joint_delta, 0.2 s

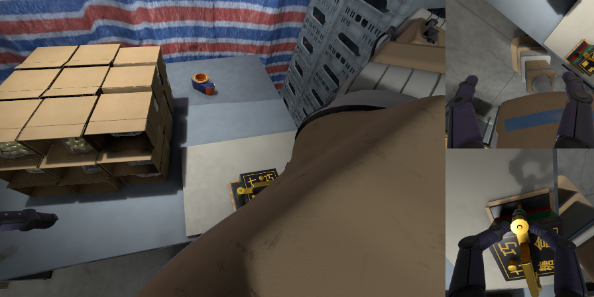R joints -10 89 -67 130 -16 -39 -27, 59 -421 144, 0 0 -100, -60 80 0, 27, tips 0 -22 145, 0 21 146. L joints 133 18 -84 120 -84 45 -73, 253 128 548, 0 0 -100, 0 -100 0, 126, tips 0 75 146, 0 -74 147. Torso joints 667. Base. Head -48 56. Camera 61 -55 774, 37 -41 -83, -74 -67 0

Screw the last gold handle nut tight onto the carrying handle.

R497499500500505497206499t500500500i500501500
